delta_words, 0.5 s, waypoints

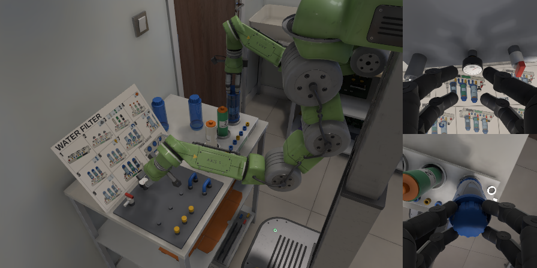R 96 701 1077, 0 100 0, 18 0 98, 28, tips 18 -22 147, 18 22 146, -18 22 147, -18 -22 146. L -223 805 704, -44 82 36, -64 0 -77, 28, tips 18 22 147, 18 -22 147, -18 -22 147, -18 22 147. Base. Camera 912, -4 66 75, 100 5 0

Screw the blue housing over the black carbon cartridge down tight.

R right 0 close 28t500517493i500475490m500473489r500526490 L right 0 open 1t500500500i500500500m500500500r500500500 B500500500
